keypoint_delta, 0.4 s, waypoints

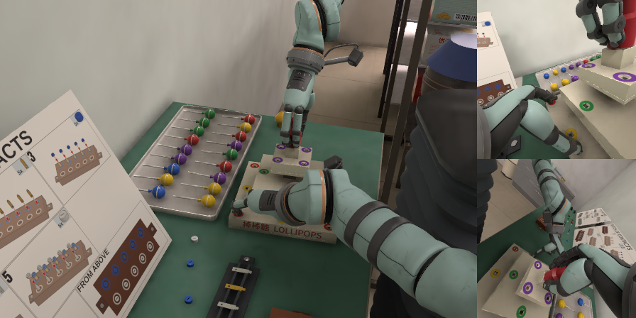R 110 449 782, 1 100 2, -44 2 -90, 20, tips 13 24 105, 20 56 106, 6 58 106. L 62 564 706, 12 84 53, 96 4 -28, 81, tips 15 7 103, 20 -88 105, 5 -89 106. Base. Camera 1398, 1 54 84, 100 -2 0

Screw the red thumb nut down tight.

R498499502496500479506499514t501511496i499495498m499495497 L500504499495501500504500498t494497500i500500500m499502500 B501500500
